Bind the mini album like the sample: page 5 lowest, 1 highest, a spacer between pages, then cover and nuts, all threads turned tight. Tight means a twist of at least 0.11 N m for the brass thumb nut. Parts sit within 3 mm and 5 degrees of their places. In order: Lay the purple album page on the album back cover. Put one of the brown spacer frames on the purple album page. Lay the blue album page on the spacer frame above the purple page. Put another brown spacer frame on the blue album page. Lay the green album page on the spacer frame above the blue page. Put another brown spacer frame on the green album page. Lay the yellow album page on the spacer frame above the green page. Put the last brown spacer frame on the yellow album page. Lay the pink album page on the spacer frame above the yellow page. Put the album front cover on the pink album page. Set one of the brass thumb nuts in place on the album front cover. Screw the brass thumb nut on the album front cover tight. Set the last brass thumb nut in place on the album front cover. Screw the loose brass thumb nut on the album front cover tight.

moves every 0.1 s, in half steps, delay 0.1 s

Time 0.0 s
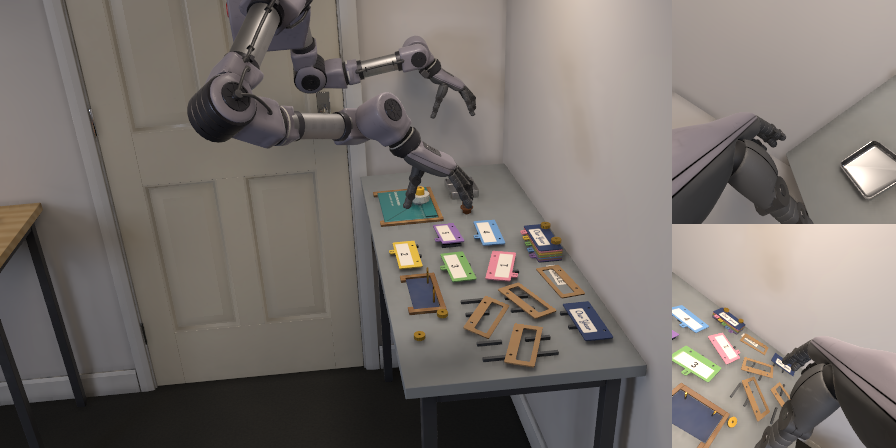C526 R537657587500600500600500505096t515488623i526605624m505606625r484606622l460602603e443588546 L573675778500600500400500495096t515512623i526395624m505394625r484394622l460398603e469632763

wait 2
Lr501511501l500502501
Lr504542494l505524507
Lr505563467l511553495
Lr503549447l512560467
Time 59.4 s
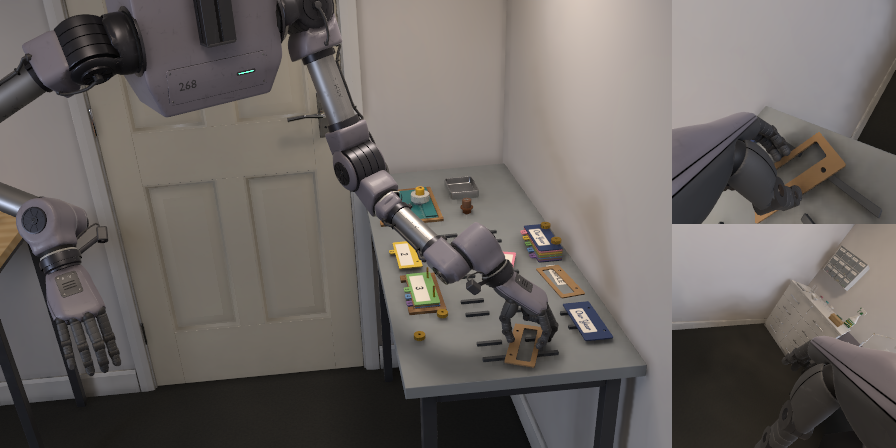C526 R386671499500600500553500415096t515488623i526605624m505606625r484606622l460602603e304602561 L576722553500600500407500536042t515481624i523425625m505423625r489460565l473463558e499647616

L500498500t500492499i500502500m500504499r500500497
L500484500t501491499i500503500r500500497l500500498
L500462502t501490498m500505498r500500497l500499498
L498436504500504500500t501489498i500504499m500506498r500499497
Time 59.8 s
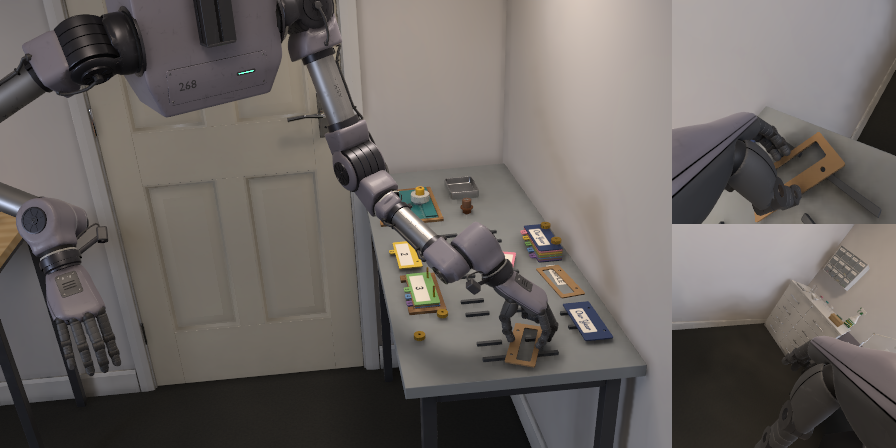C526 R386671499500600500553500415096t515488623i526605624m505606625r484606622l460602603e304602561 L576721553500600500407500536042t515480624i523425625m505422625r489460561l473463555e499647617

L491422509500512500500t501488498i500505499l500499498
L476436524500534500500r500499498l500499498
L463462539500554500500r500499498
L456486548500564500500l500499499
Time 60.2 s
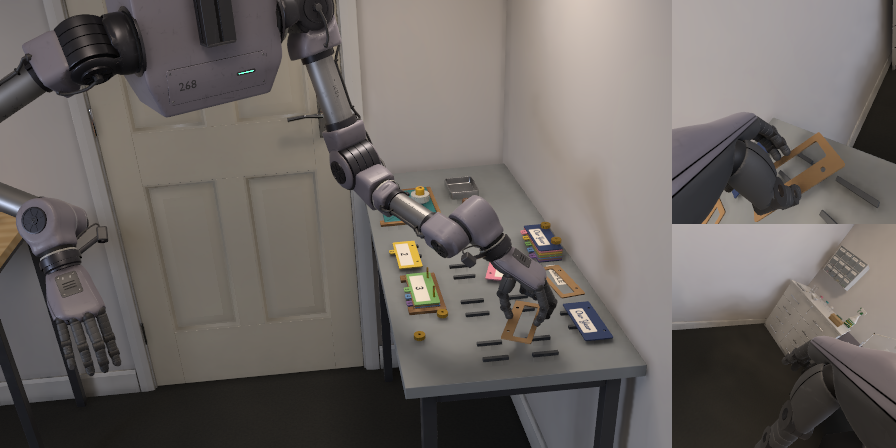C526 R386671499500600500553500415096t515488623i526605624m505606625r484606622l460602603e304602561 L574707555500600500411500546042t515480624i523425625m505422625r488459558l473461553e497649625

L454494546500568500500r500499499l500499499
L454500548500570502500
L454502550500570502500
L456502548498568502500
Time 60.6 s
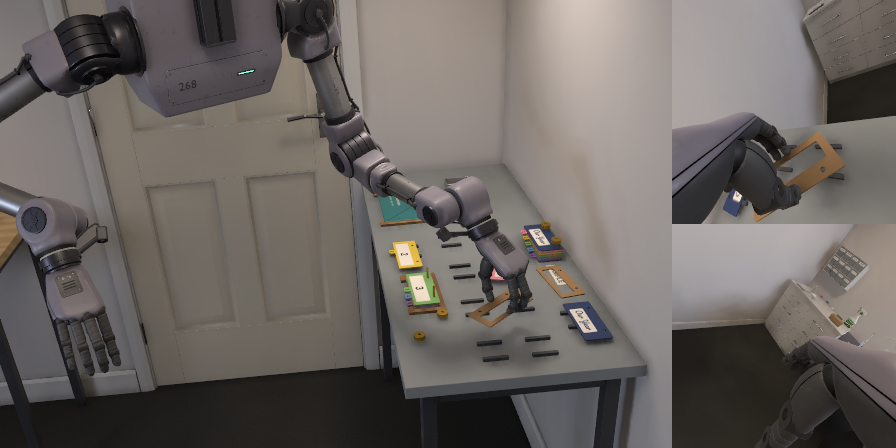C526 R386671499500600500553500415096t515488623i526605624m505606625r484606622l460602603e304602561 L565705565501600501441500581042t515480624i523425625m505422625r488458556l472460551e497649644

L454500548498568502500
L456500548500566502500
L454502550500568502500
L454502550500568502500
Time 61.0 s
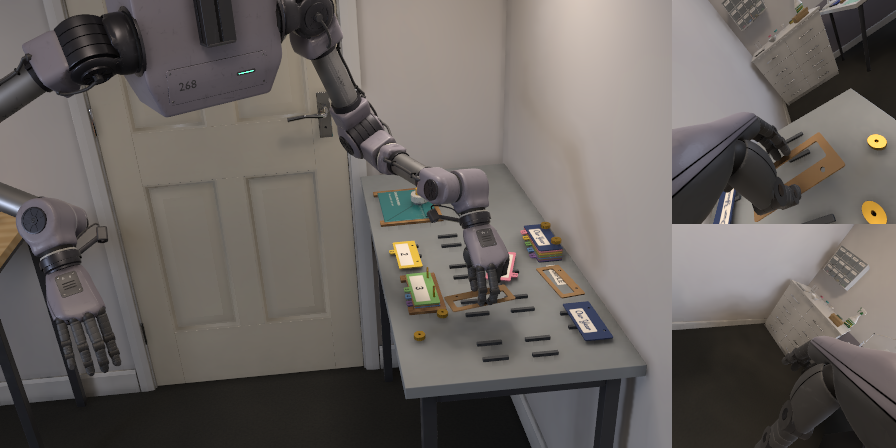C526 R386671499500600500553500415096t515488623i526605624m505606625r484606622l460602603e304602561 L556705574501600500484500599042t515480624i523425625m505422625r488458556l472460551e503644660

L454502550500568502500
L456502548500568502500
L456502550500570502500
L458500550500568502500
